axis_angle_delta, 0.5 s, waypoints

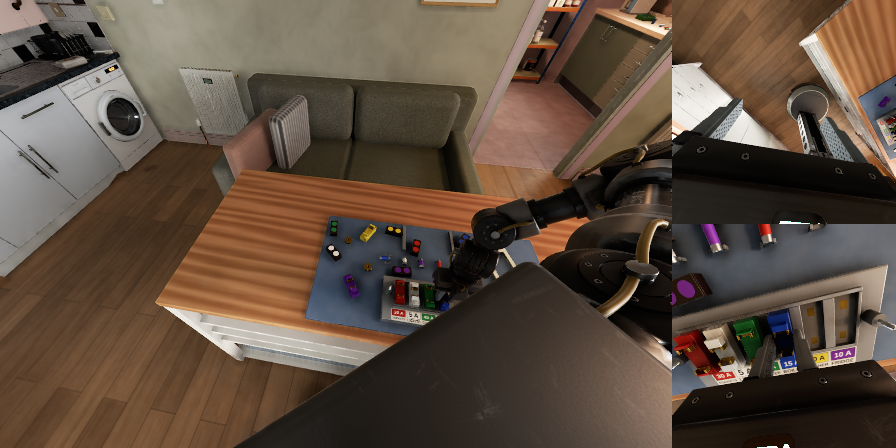R 231 -460 55, 0 0 -100, -62 -78 0, 25. L 463 432 568, 0 0 -100, 0 -100 0, 110. Base. Head -29 50. Camera 118 -37 742, 57 -31 -76, -48 -88 0

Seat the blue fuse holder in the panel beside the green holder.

right position: 0.0 0.0 0.0; gripper: 4.0
left position: 0.0 0.0 0.0
base: 0.0 0.0 0.0
